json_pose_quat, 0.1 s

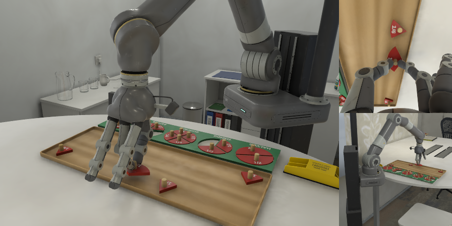R 582 318 57, 4 4 -100, 65 76 6, 9, tips 0 -18 176, 30 120 161, 0 15 178, -30 116 164. Base. Camera 666 904 393, -26 -90 -35, -96 27 1
{"arm": {"position": [0.582, 0.318, 0.057], "rotation": [0.012, 0.348, 0.937, 0.028], "gripper": 0.009, "thumb": [0.000, -0.018, 0.176], "index": [0.030, 0.120, 0.161], "middle": [0.000, 0.015, 0.178], "ring": [-0.030, 0.116, 0.164]}, "base": [0.000, 0.000, 0.000]}

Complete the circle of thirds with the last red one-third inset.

{"arm": {"position": [0.557, 0.307, 0.076], "rotation": [0.011, 0.302, 0.953, 0.028], "gripper": 0.005, "thumb": [0.000, -0.016, 0.175], "middle": [0.000, 0.013, 0.177], "ring": [-0.030, 0.120, 0.160]}}
